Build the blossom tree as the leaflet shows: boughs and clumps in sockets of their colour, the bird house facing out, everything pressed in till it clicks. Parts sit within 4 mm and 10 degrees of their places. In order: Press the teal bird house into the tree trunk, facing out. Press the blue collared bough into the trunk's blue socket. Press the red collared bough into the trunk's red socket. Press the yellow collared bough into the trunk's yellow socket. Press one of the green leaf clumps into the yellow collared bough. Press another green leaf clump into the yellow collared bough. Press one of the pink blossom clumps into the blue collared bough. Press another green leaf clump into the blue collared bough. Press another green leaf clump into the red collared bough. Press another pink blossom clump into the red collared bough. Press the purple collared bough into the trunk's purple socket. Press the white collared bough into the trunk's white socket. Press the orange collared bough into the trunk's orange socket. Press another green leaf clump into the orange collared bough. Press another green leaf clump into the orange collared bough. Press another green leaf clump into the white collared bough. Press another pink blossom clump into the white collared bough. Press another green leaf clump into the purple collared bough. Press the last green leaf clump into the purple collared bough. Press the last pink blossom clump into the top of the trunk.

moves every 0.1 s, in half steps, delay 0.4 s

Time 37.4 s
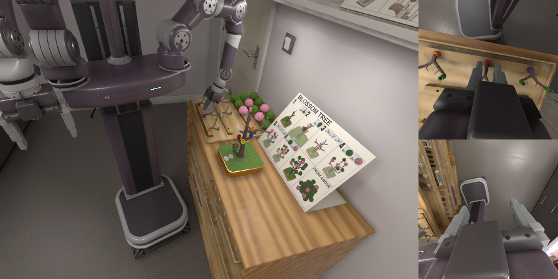C540 R407592349500600500414500448094e394483395 L502664499463592490474500597028e527542507

hold
L497498499
L497500499500500500472
hold
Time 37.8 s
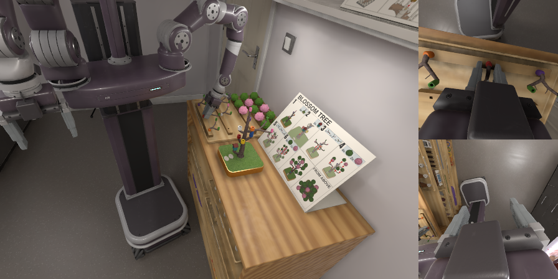C540 R407592349500600500414500448094e394483395 L503669498463592490474500597028e528546508

L500498500
hold
L500494500501500497500
L500488500504500494500
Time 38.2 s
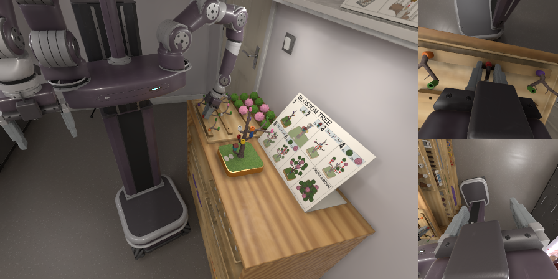C540 R407592349500600500414500448094e394483395 L502669498463592490474500597013e528546508

L498480501503500492500
L497470499
L497470499
L499480498
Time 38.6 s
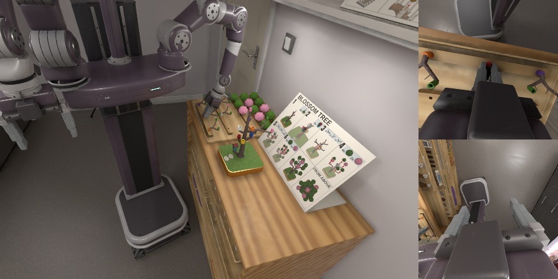C540 R407592349500600500414500448094e394483395 L502669498464593490474500597013e527545507

L499490498
hold
L497498499
hold
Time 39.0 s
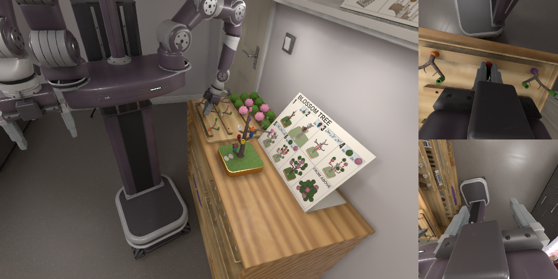C540 R407592349500600500414500448094e394483395 L502663498467594491474500597013e525539507

hold
hold
L507480488502498499500
L516460472503492501500
L523450460505482502500
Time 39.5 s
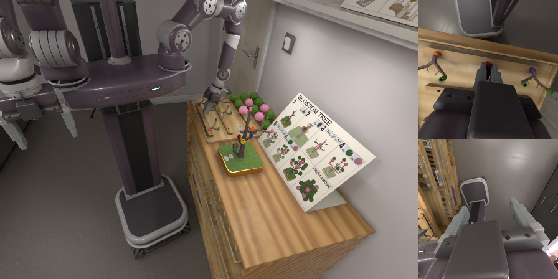C540 R407592349500600500414500448094e394483395 L502662498466594491474500597013e525539507

L528450453506472504500
L525456455506466504500
L521464461506464504500
L521468465505464502500
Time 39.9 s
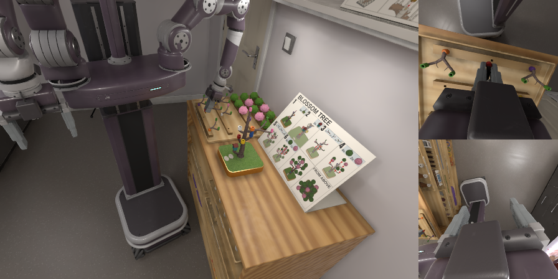C540 R407592349500600500414500448094e394483395 L506655493467594492467497594013e529531500

L521466465504464503500
L524462462504464503500
L527460456503464501500
L535450443497466499500
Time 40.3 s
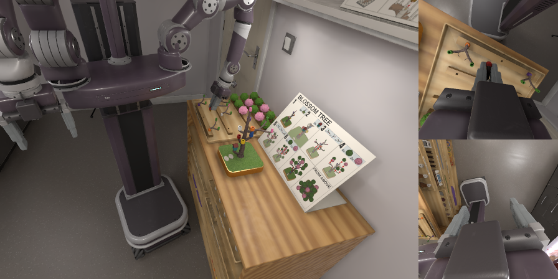C540 R407592349500600500414500448094e394483395 L512647485467594489444490582013e532523492

L544442434494470496500
L544440425489476492500
L542444417486482489500
L541460416488482488500
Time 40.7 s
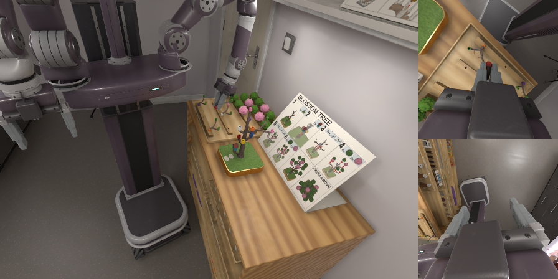C540 R407592349500600500414500448094e394483395 L518637475470594483424487564013e530514483

L539478421490478489500
L531492440494480492500
L520498464496484495500
L508498485
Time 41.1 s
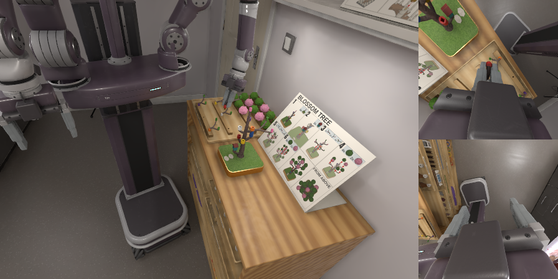C540 R407592349500600500414500448094e394483395 L526627460478594475416495554013e526505474

L503498496
hold
hold
hold
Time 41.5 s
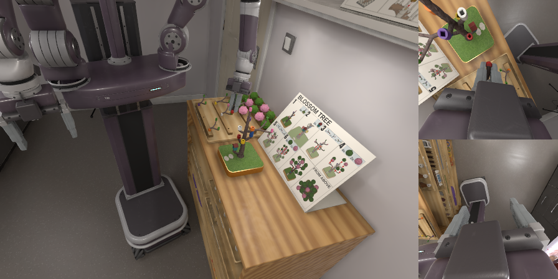C540 R407592349500600500414500448094e394483395 L532626448486594469409500542013e524504466

hold
B500499505
B502496518
B503493535
L497498499500498500500 B504491549
B505489557
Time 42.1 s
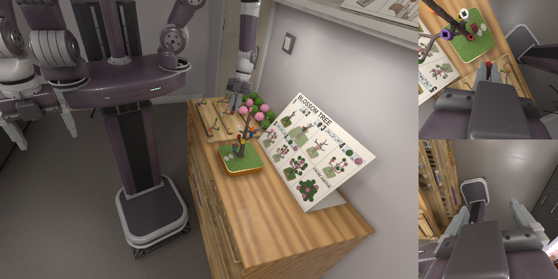C540 R407592349500600500414500448094e395483395 L532626448486594469409500542013e524504466

L497498499 B505489556
B505491548
B503494533
B501497515
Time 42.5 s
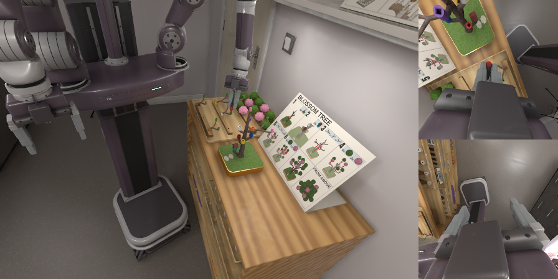C540 R418592345500600500421500438094e400483388 L530626459490594467405500530013e519504477

hold
hold
hold
hold
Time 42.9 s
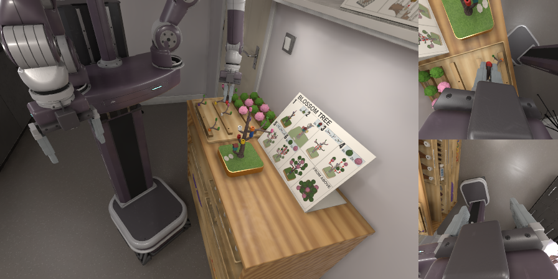C540 R429592342500600500430500429094e406483384 L526626469494594466402500517013e514504484

hold
R497502499 L497502499
R498514501e500514500 L498514501e500514500
R498530501e500532500 L498528501e500530500
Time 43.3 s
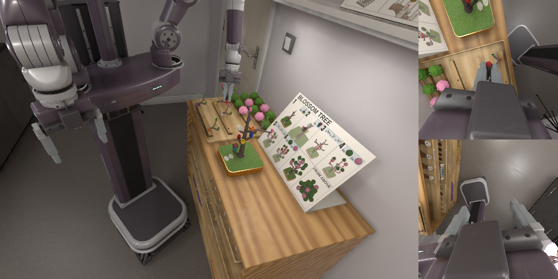C540 R429592342500600500430500429094e405483384 L526626469494594466402500517013e514504484

R498544501e501542497 L497542499e502542499
R497550499e504544494 L499550498e505550502
R497546499e503544496 L500546500e503548501
R499538498e499540503 L498538501e497540499
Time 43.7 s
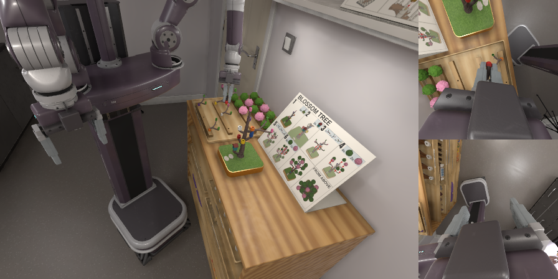C540 R429595342500600500430500429094e406487383 L526629469494594466402500517013e514508484

R498540501e499542503 L498538501e498540501
R498534501e498540505 L498532501e497536499
R498520501e495530509 L497520499e492524497
L497506499
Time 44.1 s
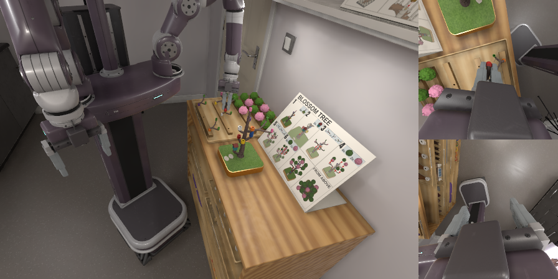C540 R429604342500600500430500429094e406494383 L526638469494594466402500517013e515516485

R497500499
hold
hold
hold
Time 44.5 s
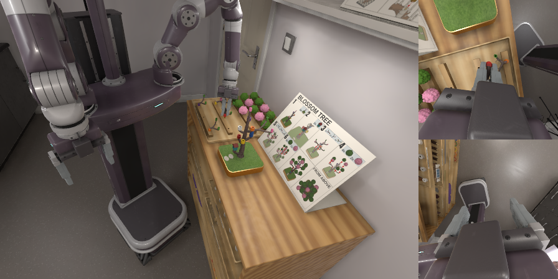C540 R429611342500600500430500429094e405503384 L526645469494594466401500517013e514523484

L504484489500492500500
L509468478500484500500
L516460464500476500500
L521458452498470501500
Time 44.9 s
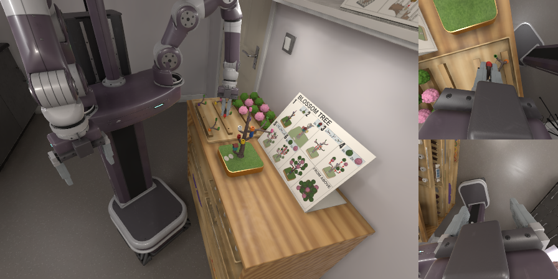C540 R429611342500600500430500429094e405502384 L526645469494594466402500517013e514523484

L522462449498466501500
L519470451497466499500
L517474452497466499500
L515478453498466501500
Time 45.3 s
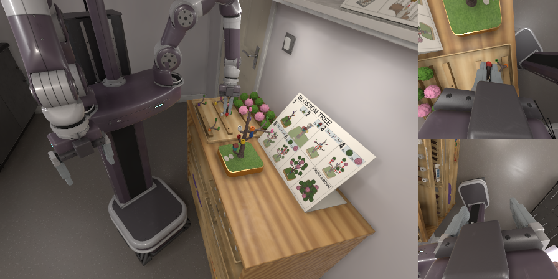C540 R429611342500600500430500429094e405502384 L528640464498594467400500506013e510518480

L511482450498466501500
L510486451497466499500
L505488451497468499500
L502492450497468499500
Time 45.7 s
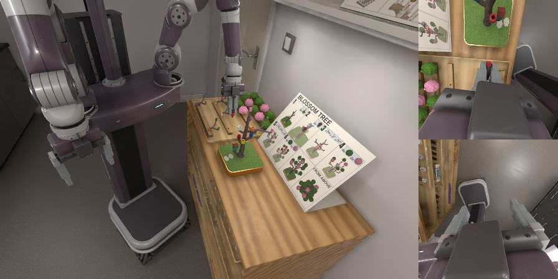C540 R429611342500600500430500429094e405502384 L533633452508594468403500476013e504512469

L499496452497468499500
L496496455498472501500
L494498465498480501500
L497500475500486500500
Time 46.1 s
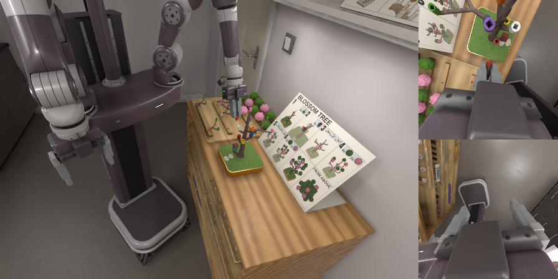C540 R429611342500600500430500429094e405502384 L535630441516594470412500452013e499511462

L498500487
hold
hold
hold
